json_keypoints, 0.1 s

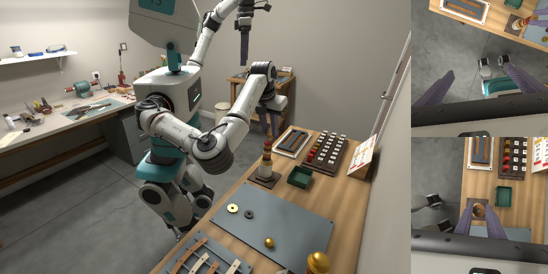R 456 -93 220, 19 32 -93, 86 -51 0, 29. L 337 160 439, 0 0 -100, 0 -100 0, 128. Base. Camera 389 -832 604, -22 85 -49, 97 22 -5
{"right": {"points": [433.9, -132.1, 331.5, 435.5, -81.1, 220.2, 477.4, -105.8, 220.1]}, "left": {"points": [336.6, 160.5, 559.2, 336.8, 86.3, 439.4, 336.6, 234.3, 439.1]}, "base": [0.0, 0.0, 0.000]}

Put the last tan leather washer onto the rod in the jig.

{"right": {"points": [433.9, -132.2, 323.5, 447.7, -88.3, 212.1, 465.2, -98.6, 212.1]}, "base": [-0.1, 0.0, 0.000]}
